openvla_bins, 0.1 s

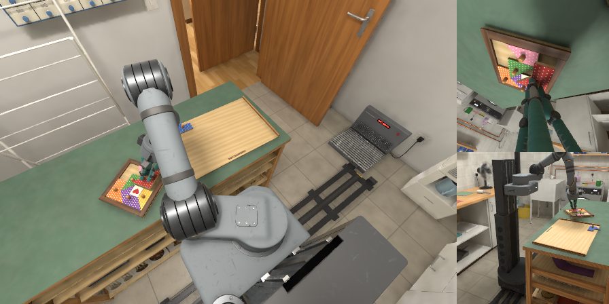R -341 102 832, -45 70 56, 72 -9 69, 17. Base. Camera 840, 0 -54 -84

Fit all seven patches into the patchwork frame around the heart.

128 131 133 128 128 128 26 128 128 128
